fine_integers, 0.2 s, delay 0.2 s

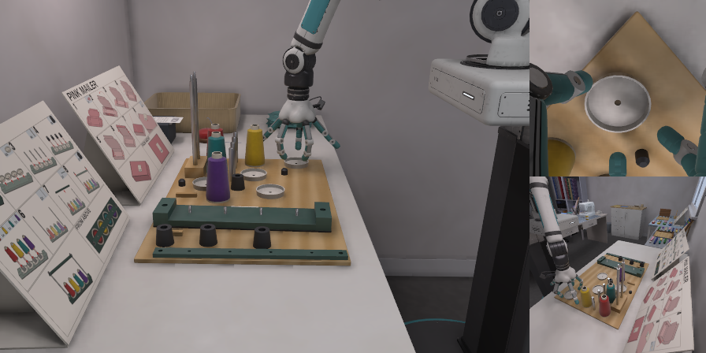R 458 -274 52, 0 -1 -100, 19 98 -1, 80, tips 0 -48 146, 111 -36 131, 28 39 146, -28 39 146, -111 -36 131. Base. Camera 562 1058 471, -1 -94 -35, -100 1 1
45820,-27353,5234,2962,31229,-139,7972,0,-4813,14613,11099,-3603,13094,2802,3866,14647,-2800,3864,14648,-11099,-3603,13095,0,0,0

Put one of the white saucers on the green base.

45896,-27357,3044,2954,31232,-135,8004,0,-4814,14608,11334,-3681,12855,2842,3890,14644,-2841,3890,14645,-11334,-3681,12855,-8,6,-1
